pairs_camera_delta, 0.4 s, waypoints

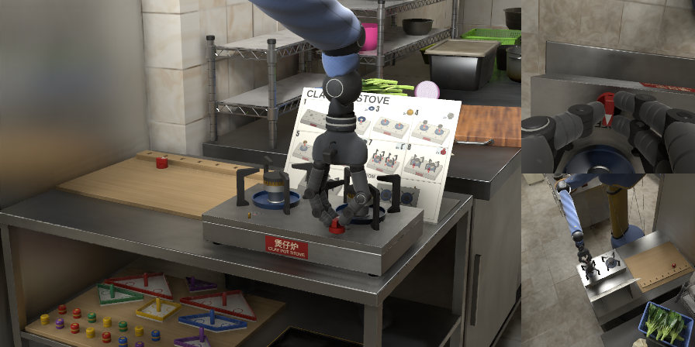R 155 85 1621, -1 97 26, -89 -12 43, 6, tips 0 -14 176, 15 15 177, -15 14 178. Base. Camera 1450, -2 -96 -29

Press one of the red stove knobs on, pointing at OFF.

position x=+0 y=+8 z=+3 rotation rx=+0.0 ry=+0.0 rz=-0.1 grip=-6 thumb thumb_x=+0 thumb_y=+19 thumb_z=-9 index index_x=+0 index_y=-14 index_z=-5 middle middle_x=+0 middle_y=-15 middle_z=-6 | base forward=+0 left=+0 turn_left=+0.0
